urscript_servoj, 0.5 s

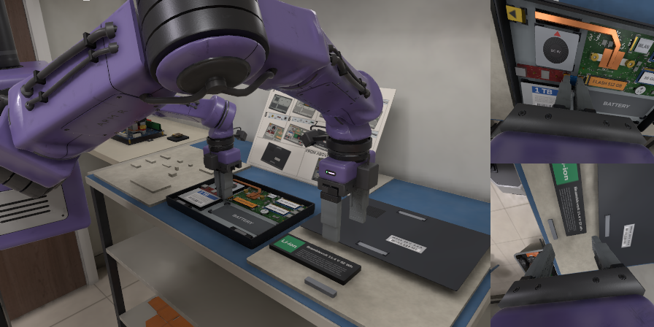R joints 137 51 30 101 93 79 -99, 506 -317 118, 1 0 -100, 96 27 1, 72. L joints 76 33 94 102 -68 -108 -62, 472 92 29, 1 0 -100, 26 -97 0, 12. Torso joints 699. Base. Camera 94 -742 445, 44 83 -35, 87 -48 -4
servoj([2.3952, 0.8920, 0.5233, 1.7607, 1.6314, 1.3769, -1.7194]) # right
rq_move(59) # right
servoj([1.3295, 0.5760, 1.6333, 1.7738, -1.1890, -1.8850, -1.0820]) # left
rq_move(223) # left
set_torso([0.699])
set_base([0.000, 0.000, 0.0000])

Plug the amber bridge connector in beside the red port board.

servoj([2.3853, 0.8804, 0.5302, 1.7465, 1.6388, 1.3807, -1.7248]) # right
servoj([1.2855, 0.5699, 1.6419, 1.7480, -1.2257, -1.8700, -1.1096]) # left
rq_move(255) # left
set_torso([0.697])
set_base([0.000, 0.000, -0.0004])
